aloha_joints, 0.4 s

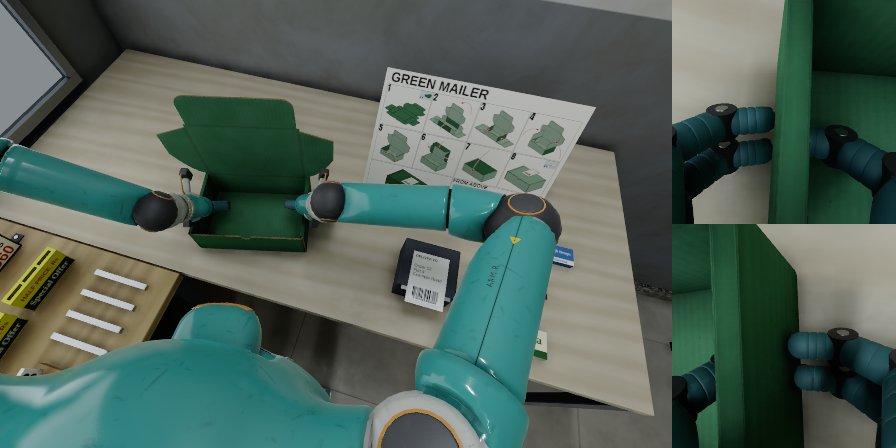R joints 83 51 -86 111 -132 53 4, 498 -58 20, 42 29 -86, 4 -95 -30, 6, tips 0 -11 130, 12 11 128, -12 14 128. L joints 100 59 -116 120 -149 56 26, 497 184 16, 57 -2 -82, 4 -100 5, 7, tips 0 11 128, 12 -13 130, -12 -13 130. Torso joints 462. Base. Camera 99 -154 706, 47 3 -88, 8 -100 1
[1.750, 1.023, -2.022, 2.097, -2.599, 0.973, 0.457, 0.06, 0.000, 0.011, 0.128, 0.012, -0.013, 0.130, -0.012, -0.013, 0.130, 1.447, 0.896, -1.499, 1.934, -2.300, 0.928, 0.067, 0.05, 0.000, -0.011, 0.130, 0.012, 0.011, 0.128, -0.012, 0.014, 0.128, 0.462, 0.000, 0.000, 0.000]

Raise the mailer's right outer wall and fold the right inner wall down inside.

[1.706, 0.997, -2.022, 2.083, -2.686, 1.023, 0.506, 0.03, 0.000, 0.010, 0.128, 0.012, -0.012, 0.130, -0.012, -0.011, 0.130, 1.469, 0.821, -1.547, 1.944, -2.455, 1.087, 0.158, 0.00, 0.000, -0.003, 0.123, 0.012, 0.006, 0.124, -0.012, 0.007, 0.127, 0.460, 0.000, 0.000, 0.000]
